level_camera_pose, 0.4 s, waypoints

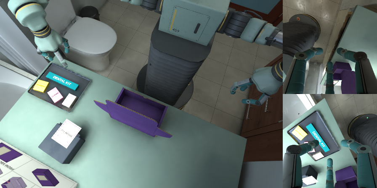R -326 604 428, 0 100 0, 100 0 9, 67, tips 0 -42 147, 36 21 147, -36 21 147. L 409 565 254, -20 98 -1, 35 6 -93, 44, tips 0 30 147, 26 -15 147, -26 -15 147. Base. Camera 745, 4 92 40, 100 -4 0
R419651357500600500600500509067t500500500i500500500m500500500 L602641313480598499535506407044t500500500i500500500m500500500 B500500500

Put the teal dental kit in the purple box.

R419650358500600500600500509068t500501500m501500500 L603641314480598499535506407044t500501500m499500500 B513498500
